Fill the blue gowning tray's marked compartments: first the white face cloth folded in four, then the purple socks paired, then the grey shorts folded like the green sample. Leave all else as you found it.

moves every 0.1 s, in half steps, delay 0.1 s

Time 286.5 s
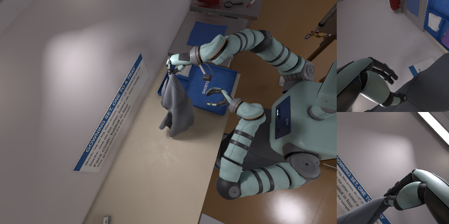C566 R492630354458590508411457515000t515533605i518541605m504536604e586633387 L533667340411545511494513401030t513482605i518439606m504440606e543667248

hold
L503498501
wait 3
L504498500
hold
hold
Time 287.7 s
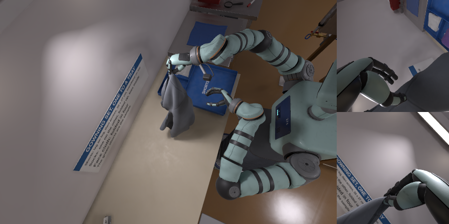C566 R492630354458590508411457515000t515533605i518541605m504536604e586633387 L533667340411545511494513401030t513482605i518439606m504440606e543668248

hold
hold
hold
hold
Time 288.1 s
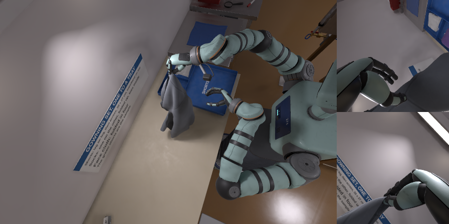C566 R492630354458590508411457515000t515533605i518541605m504536604e586633387 L533667340411545511494513401030t513482605i518439606m504440606e543668248

hold
hold
hold
hold
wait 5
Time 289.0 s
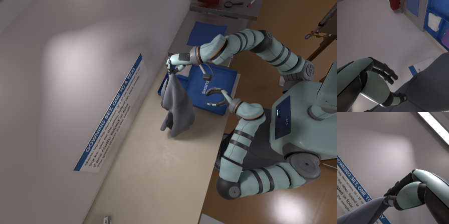C566 R492630354458590508411457515000t515533605i518541605m504536604e586633387 L533667340411545511494513401030t513482605i518439606m504440606e543668248

hold
hold
hold
hold
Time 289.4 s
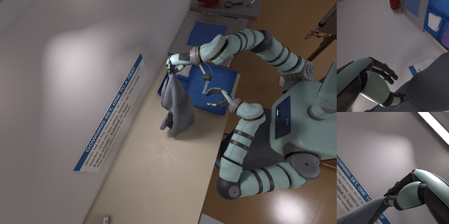C566 R492630354458590508411457515000t515533605i518541605m504536604e586633387 L533667340411545511494513401030t513482605i518439606m504440606e543668248

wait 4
R508494503504502498500 L504496505
R511494504509504496500 L506496508499500503500
R512494503514506493500 L510496511498500505500
R515494504521506492500 L511494513
